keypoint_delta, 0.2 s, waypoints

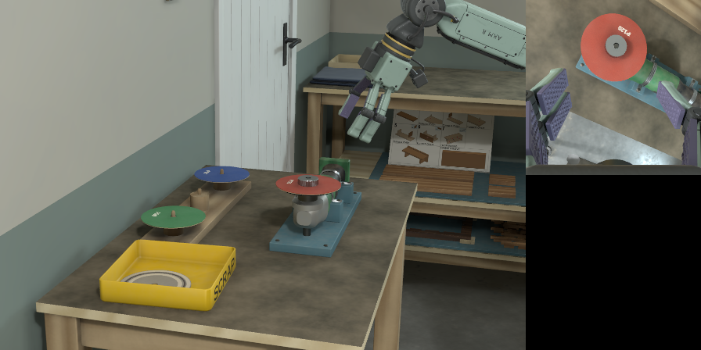R 170 357 1523, -46 89 8, -19 -18 97, 90. Base. Camera 604, 0 29 96, 100 -1 0

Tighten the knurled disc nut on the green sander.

R531493496475490502480484501 B500500500
